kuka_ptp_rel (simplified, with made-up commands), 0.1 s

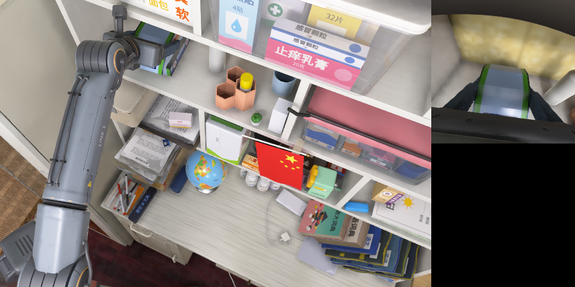R joints -77 15 61 -10 52 13, 229 732 1585, 32 74 -60, 92 -40 -1, 95. Torso joints 730. Camera 328 41 2314, 4 46 -89, 100 -7 1

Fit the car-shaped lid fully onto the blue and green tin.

PTP_REL {A1 0.03, A2 1.08, A3 -1.45, A4 0.08, A5 0.33, A6 -0.12}
GRIP(85.6)
